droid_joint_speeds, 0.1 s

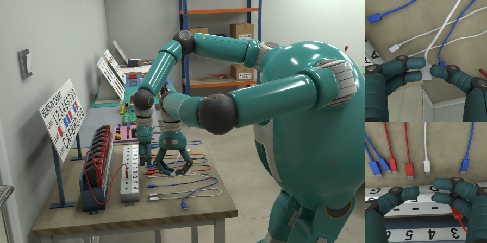R joints 109 40 -120 83 113 -51 -37, 519 -129 59, 3 0 -100, 0 100 0, 19, tips 0 -18 129, 12 17 131, -12 18 131. L joints 86 35 -76 97 81 -88 55, 433 42 82, 2 7 -100, -91 40 1, 8, tips 0 14 130, 12 -9 130, -12 -13 131. Torso joints 480. Base. Camera 521 1140 587, -11 -95 -29, -99 12 -4

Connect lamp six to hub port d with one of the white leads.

[-0.06, -0.03, 0.00, -0.09, 0.11, 0.03, -0.12, 0.85, 0.000, 0.000, 0.000, 0.000, 0.000, 0.000, 0.000, 0.000, 0.000, -0.03, -0.02, -0.01, -0.04, 0.00, 0.02, -0.03, 1.00, 0.000, 0.000, 0.000, 0.000, 0.000, 0.000, 0.000, 0.000, 0.000, 0.006, 0.000, 0.000, 0.00]
